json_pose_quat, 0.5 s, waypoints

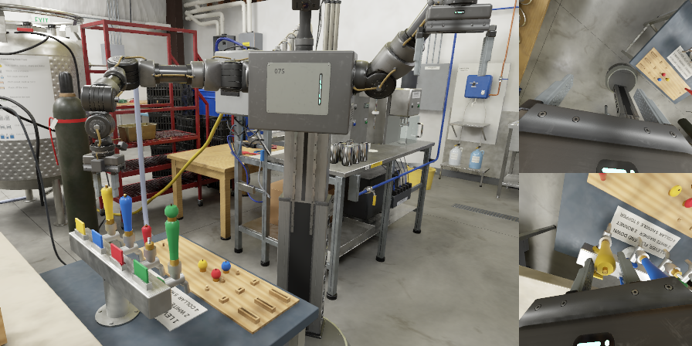R 490 -508 298, 0 0 -100, -19 98 0, 43. L 493 397 671, 0 0 -100, 0 -100 0, 110. Base. Camera 1350 267 655, -92 -30 -26, -31 95 1
{"right": {"position": [0.490, -0.508, 0.298], "rotation": [0.001, -0.093, 0.996, -0.001], "gripper": 0.043}, "left": {"position": [0.493, 0.397, 0.671], "rotation": [0.000, 1.000, 0.000, 0.000], "gripper": 0.110}, "base": [0.000, 0.000, 0.000]}

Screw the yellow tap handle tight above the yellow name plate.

{"right": {"position": [0.490, -0.509, 0.298], "rotation": [0.001, -0.648, 0.762, 0.001]}, "left": {"position": [0.494, 0.397, 0.671]}, "base": [-0.001, 0.000, -0.001]}
